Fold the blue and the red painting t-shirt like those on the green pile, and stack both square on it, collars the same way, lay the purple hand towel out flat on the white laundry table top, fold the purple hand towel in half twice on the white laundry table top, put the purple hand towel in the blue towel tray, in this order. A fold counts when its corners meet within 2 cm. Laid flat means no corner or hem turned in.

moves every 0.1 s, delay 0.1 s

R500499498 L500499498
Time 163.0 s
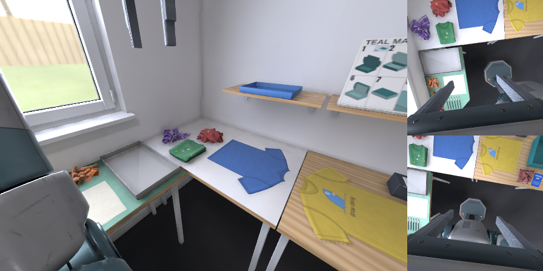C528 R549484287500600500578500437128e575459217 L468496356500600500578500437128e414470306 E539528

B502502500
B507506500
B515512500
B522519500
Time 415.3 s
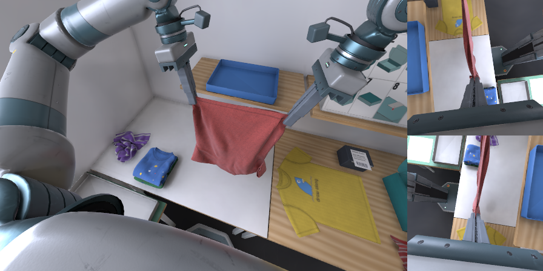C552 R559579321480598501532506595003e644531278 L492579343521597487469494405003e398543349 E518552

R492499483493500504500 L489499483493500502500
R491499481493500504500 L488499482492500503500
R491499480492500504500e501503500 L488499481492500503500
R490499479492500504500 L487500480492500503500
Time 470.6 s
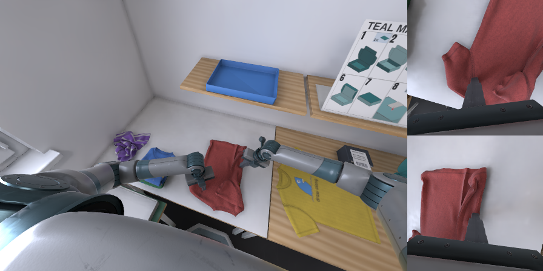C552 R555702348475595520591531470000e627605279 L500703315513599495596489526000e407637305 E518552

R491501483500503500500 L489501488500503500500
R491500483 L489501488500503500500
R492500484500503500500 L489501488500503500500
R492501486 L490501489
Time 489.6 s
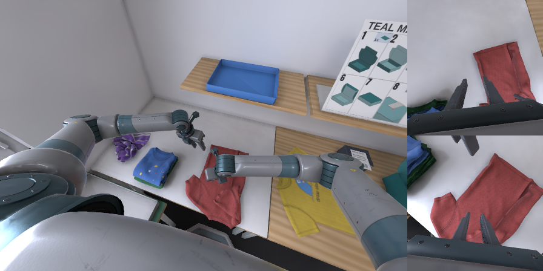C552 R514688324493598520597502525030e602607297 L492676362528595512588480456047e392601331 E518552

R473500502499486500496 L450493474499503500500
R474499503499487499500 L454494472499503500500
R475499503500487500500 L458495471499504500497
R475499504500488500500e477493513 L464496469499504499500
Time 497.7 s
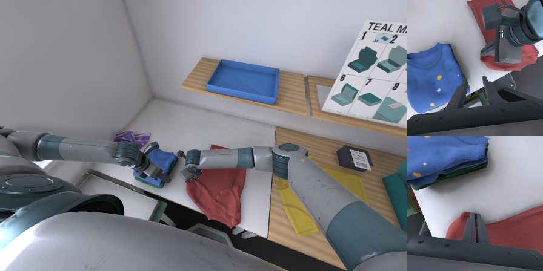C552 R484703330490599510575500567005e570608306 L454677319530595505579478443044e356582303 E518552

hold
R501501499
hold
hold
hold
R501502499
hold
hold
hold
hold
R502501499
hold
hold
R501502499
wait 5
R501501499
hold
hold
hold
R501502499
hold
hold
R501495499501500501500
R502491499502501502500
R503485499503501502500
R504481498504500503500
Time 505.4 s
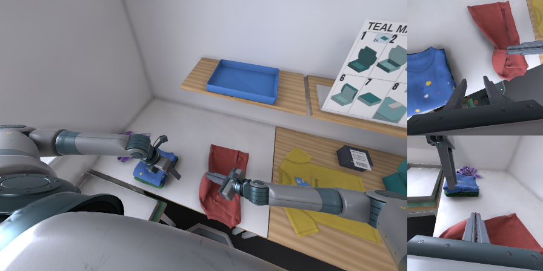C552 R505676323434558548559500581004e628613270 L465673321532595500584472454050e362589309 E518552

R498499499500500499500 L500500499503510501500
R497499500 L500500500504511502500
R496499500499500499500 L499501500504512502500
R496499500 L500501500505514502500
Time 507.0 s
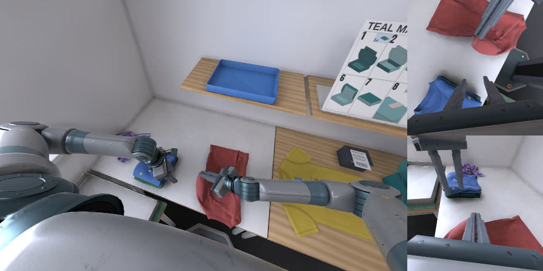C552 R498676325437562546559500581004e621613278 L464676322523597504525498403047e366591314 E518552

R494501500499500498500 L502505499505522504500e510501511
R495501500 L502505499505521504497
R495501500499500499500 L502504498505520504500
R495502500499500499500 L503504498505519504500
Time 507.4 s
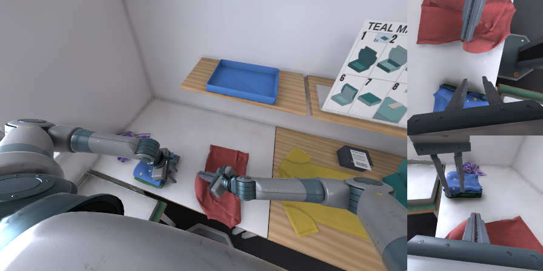C552 R495677325438564546559500581004e619613280 L464678322519598504499504400044e369591317 E518552

R496502499499500499500 L503504497504518503500
R496502499499500499500 L503504498504516503500
R496501499499500499500 L503504498503514503500
R496501500 L503503498503513503497
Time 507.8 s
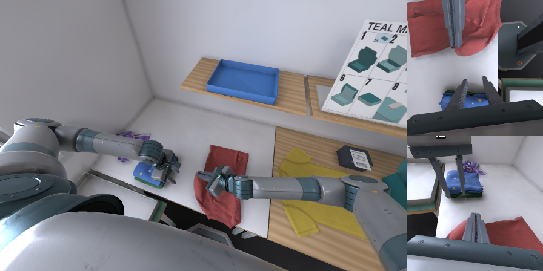C552 R494678325439565545559500581004e617614282 L465680321516599505477509403044e372593319 E518552

R497501500500500499500 L502503498503512502500
R498501500500500499500 L502502499503510502496
L502502498502509502500
R499500499 L502502498502508502500
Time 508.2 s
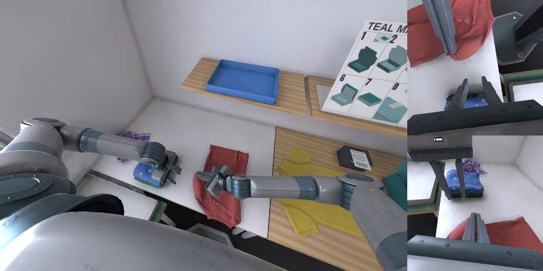C552 R493678325439566544559500581004e615614283 L466682321515599506463511408040e374594320 E518552

R499501499 L502502498502507501500
R499501499500500499500 L502501499502506501500
R499500499 L501500499501504501500
hold
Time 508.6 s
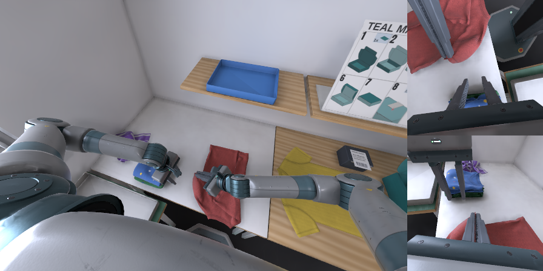C552 R492679325440566544559500581004e614614283 L466682321514599507455512411040e375595321 E518552

L500500499500501500500
hold
hold
hold
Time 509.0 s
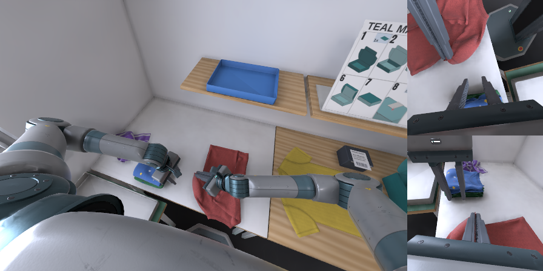C552 R492679325440567544559499581004e614614284 L466683321513599507453512412040e376595322 E518552

hold
R502499498500500501500 L501499499499498500500
R503499498e503496501 L501499499498496499500
R504500498e504496501 L502498498498495498500
R504500498e504497500 L502498498498494498500
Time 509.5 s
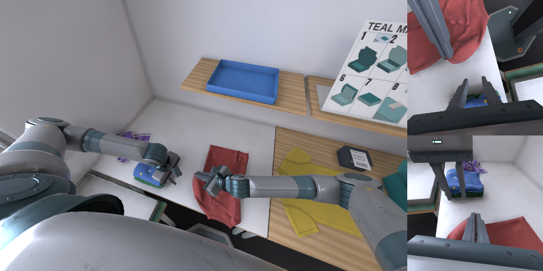C552 R492679325440566544559500581004e614614283 L466683321514599506456511411040e375594322 E518552

R505500498500499501500 L502499498497493498500
R506500498501499501500 L501499499497492497500
R507500498 L501499499496492497500
R507501497501499501500 L502499498496491497500
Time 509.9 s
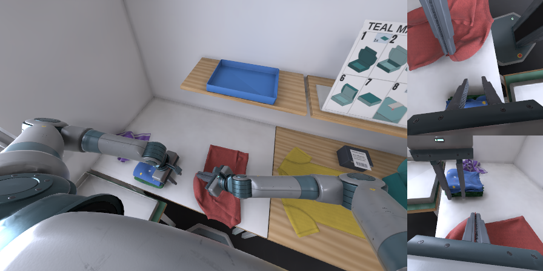C552 R494679325439566544559500581004e616613283 L467683321516599504463510407040e374594321 E518552

R507500497501499502500 L502499498495490497500
R508501497 L503499498495489496500
R509501497501499502500 L503499499494488495500
R510501497 L503499498494487495500
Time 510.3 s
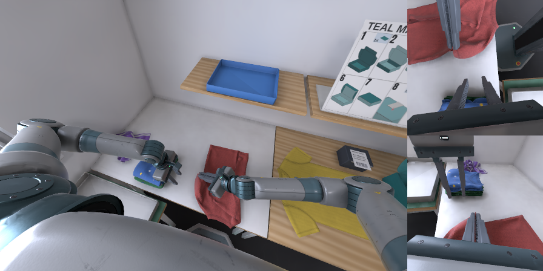C552 R496680324437564544558500582004e618613280 L467682321520598500475506403040e373593319 E518552

R510501497501499502500 L503499498493485495500
R510501497501499502500 L504499498493484495500
R512502497502499503500 L505499499492483494500
R512503496502499503500 L505499499492482494500
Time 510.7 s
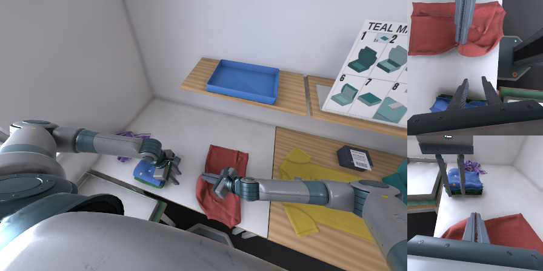C552 R499680324436563544557501582004e622613278 L468683320526596496492498400040e370593317 E518552

R512503495502498503500 L506499499491481493500
R513503495502498503500 L506499498491480493500
R513504496502498503500 L506499499491479492500
R514505496502498503500 L506499499490479493500
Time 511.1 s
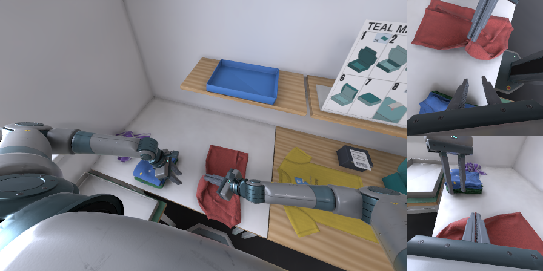C552 R503682323433559544555501583004e626613273 L470682320535594493514488402040e367592314 E518552

R513505496502497503500 L506499499488479493500
R513505496502497503500 L507499498486480494500
R513506496502498503500 L508500498485481494500
R513506496502498503500 L508501498485482495500
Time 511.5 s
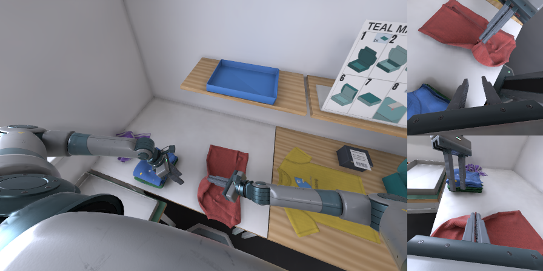C552 R508684322429556543553501585004e629613268 L472683320544589490535473411040e365592311 E518552

R514506495502498503500 L508502497484482495500e501501501
R513506494502498503500 L508502497484483495497
R513506495 L509503498485483495500
R512506496 L509503498485484495500
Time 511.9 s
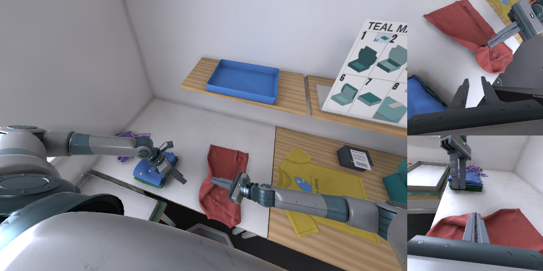C552 R512686320427553543551501586004e632614263 L474683320552584484550455426037e365592311 E518552

R511505496 L509503498486485496500
R510505496 L509503498487486496500
R510505496 L508504498488487496500
R510505497 L508504498489488496500
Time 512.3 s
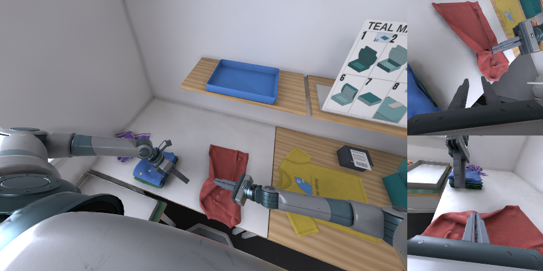C552 R516688320426553543551501586004e634614259 L477685320559578480559441445037e365593310 E518552

R509505497 L507503498489488497500
R508504497 L507502499490489497500
R507504497 L506503499491490497500
R506503497 L506502499492491497500
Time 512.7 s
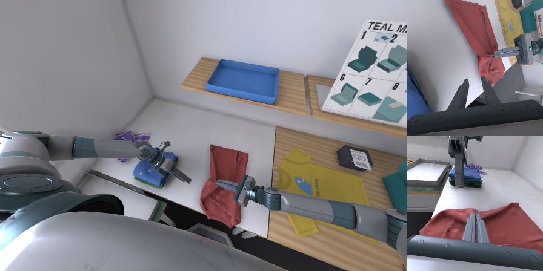C552 R518690319426553543551501586004e635614257 L480686319565573479563433461037e365596309 E518552

R506503497 L506502499493493498500
R505503497 L505502499494493498500
R505503498 L505502499495494498500
R504502498 L504502498495494499500
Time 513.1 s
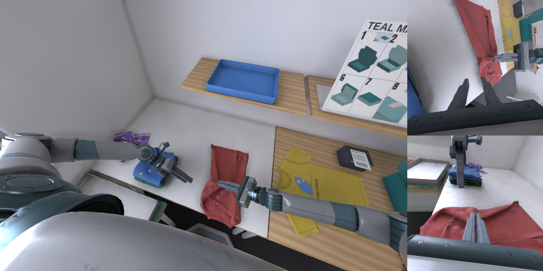C552 R520691318426552543551501586004e636614256 L481687320569570479564428472037e366597309 E518552

R504502498 L504501499495495499500
R504501498 L504501499496495499500
R503501498
hold
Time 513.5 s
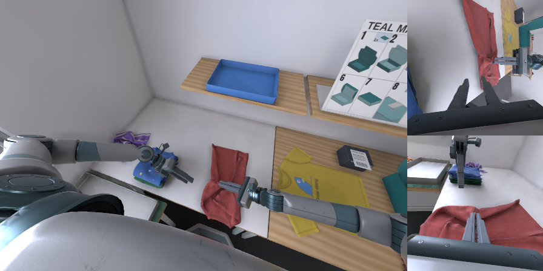C552 R522692318426553543551501586004e637614255 L483688320571567479565426480037e366599308 E518552

hold
R500499499
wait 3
R498500499 L500499499500500501493
R496501500500500499500 L500499499500500502500
R495503501 L499500500501500504500
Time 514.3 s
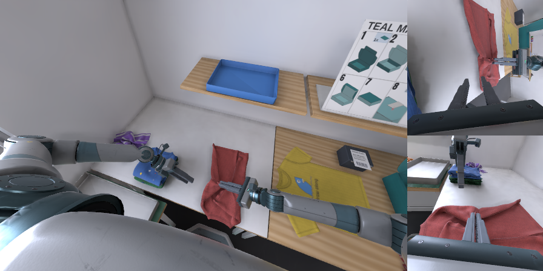C552 R522692318426553543551501586004e637614255 L483688319571567480565426481030e366599308 E518552

R493503502 L499500500502500506500
R492504502499500499500 L499500500502500507500
R489504502499500498500 L499500501503500508500
R487503503 L498500501503500510500
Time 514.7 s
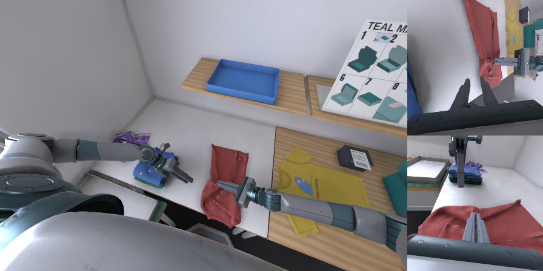C552 R519693319427553543551500586004e635616257 L482688320567572481569430480030e367598309 E518552

R484503504499500498500 L497500502503500512500
R483502504499501497500 L497500503504500513500e510500512
R481502505498501497500 L497500503504500514500
R480501504498501497500e484500523 L497500503505500515500
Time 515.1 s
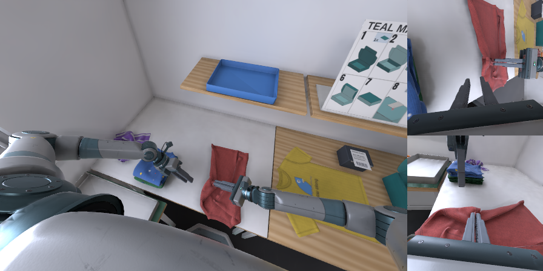C552 R514694320428556542551500586004e631617261 L482688321558580483577440478030e369598312 E518552

R480501505498501497500 L497500503505500515500
R481501504498501496500 L497500503504500514500
R482502504498501496500 L497499503504500513500
R484502503498501496500 L497499502504500512500
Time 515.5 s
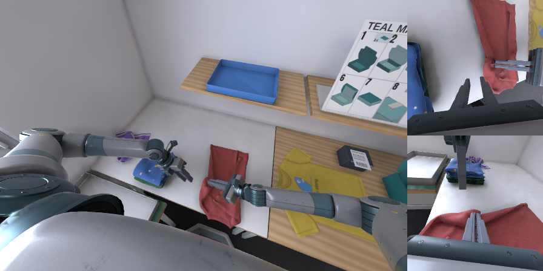C552 R508695322431559542552501585004e626617268 L480689322543589487586455475030e373600315 E518552

R486502503 L497499502504500511500
R488501502499501497500 L498499501503500509500
R491501501 L498499501502500508500
R492500501499500498500 L499499501501500506500
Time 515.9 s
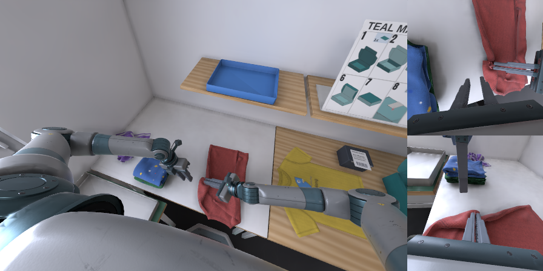C552 R503696323434563541553500585004e621618273 L479689323532594491591467474030e377602318 E518552

R494500501499500499500 L500499500501500505500
L500499500
hold
hold
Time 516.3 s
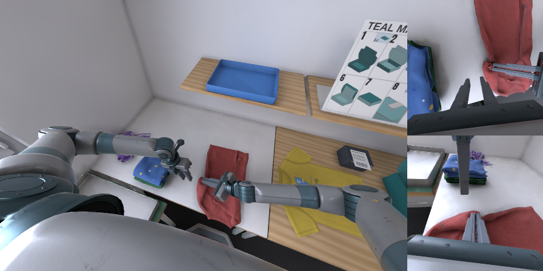C552 R500696324435564541553500585004e618618276 L479689323526596492593473473030e380603320 E518552

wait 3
R500499499
L500499499500501500506
L500498500500503500500
R500498498 L500498502500505500500
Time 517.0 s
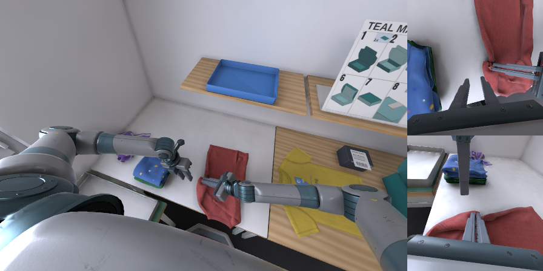C552 R500696324435564541553500585004e618618276 L479689323525596492593473473036e380603320 E518552

R501497498 L500498503500506500500
R501497499 L500497503499506500500
R501497499 L500497503499507500500
R501497499500501500500 L501496504499507500500
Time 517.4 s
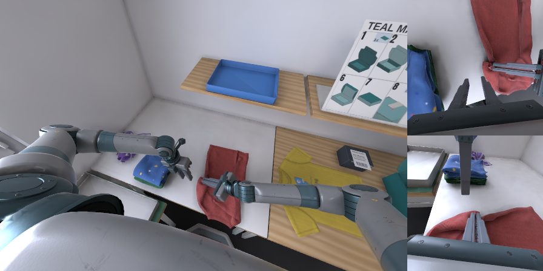C552 R500696324435564541553500585004e618618276 L479688324525596490591473468036e380602321 E518552

R501497499 L500497504499508500500
R501496499 L500497504499508500500
L500497504500508500500
R500496498501500501500 L501496504499509500500
